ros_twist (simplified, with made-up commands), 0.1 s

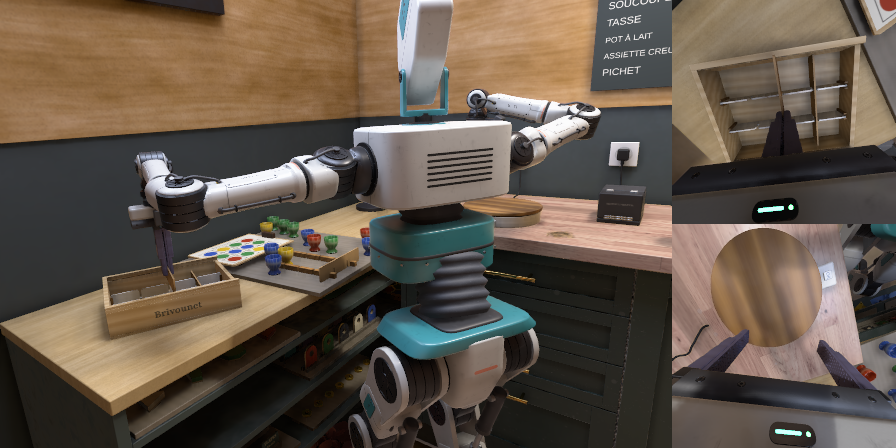R 338 -384 213, 0 0 -100, 0 100 0, 128. L 307 591 97, 0 0 -100, 10 -100 0, 2. Base. Camera -813 595 457, 90 -37 -25, -39 -92 -5

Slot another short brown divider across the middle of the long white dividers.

right_twist: {linear: {x: 0.000, y: 0.000, z: 0.000}, angular: {x: 0.00, y: 0.00, z: 0.00}}
right_gripper: {position: 0.128}
left_twist: {linear: {x: 0.002, y: -0.001, z: -0.082}, angular: {x: 0.00, y: 0.00, z: 0.00}}
left_gripper: {position: 0.000}
cmd_vel: {linear: {x: 0.000, y: 0.000}, angular: {z: 0.00}}
